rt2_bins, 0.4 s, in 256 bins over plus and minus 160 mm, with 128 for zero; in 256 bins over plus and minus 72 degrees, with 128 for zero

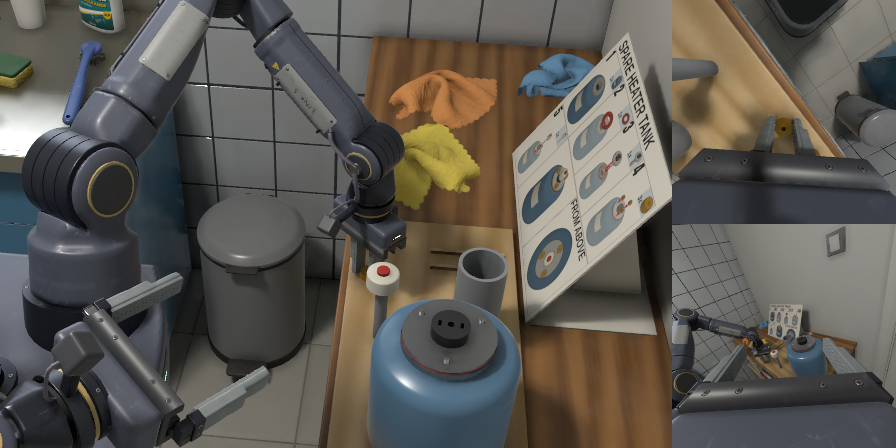R 299 -137 1174, 63 77 -14, 74 -64 -21, 110. L 415 354 788, 0 -1 -100, -73 68 0, 24. Base. Camera 448 -664 1773, -6 75 -66, 100 10 2

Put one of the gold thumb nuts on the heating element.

0 128 128 128 128 128 128 0 128 128 134 128 128 128 254 128 128 128
